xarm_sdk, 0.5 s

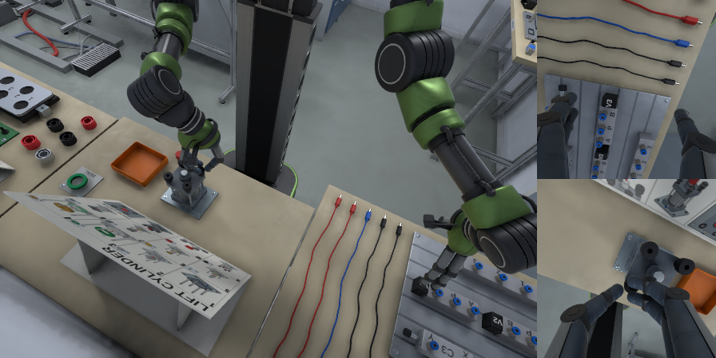R 443 16 136, 1 -2 -100, 39 -92 2, 4, tips 0 -13 146, 12 10 145, -12 7 145. L 441 593 140, 0 0 -100, -100 0 0, 126, tips 0 75 145, 12 -74 147, -12 -74 147. Base. Camera 807 267 726, -56 -12 -82, -35 93 10
right.set_servo_cartesian([443.3, 16.1, 136.5, 178.9, -0.4, 23.1])
right.set_gripper_position(28)
right.move_thumb(0.0, -12.7, 145.6)
right.move_index(11.5, 9.8, 144.8)
right.move_middle(-11.5, 7.4, 144.5)
left.set_servo_cartesian([440.8, 593.0, 140.4, 180.0, -0.1, -90.0])
left.set_gripper_position(850)
left.move_thumb(0.0, 75.2, 145.4)
left.move_index(11.5, -74.1, 146.5)
left.move_middle(-11.5, -74.1, 146.5)
base.move(0.0, 0.0, 0.0)

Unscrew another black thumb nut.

right.set_servo_cartesian([446.2, 17.6, 147.6, 179.9, 0.0, 11.9])
right.set_gripper_position(70)
right.move_thumb(0.0, -12.9, 145.9)
right.move_index(11.5, 12.8, 148.2)
right.move_middle(-11.5, 16.3, 148.3)
left.set_servo_cartesian([442.7, 594.1, 138.8, 179.9, -0.1, -90.0])
base.move(0.2, 0.1, 0.0)
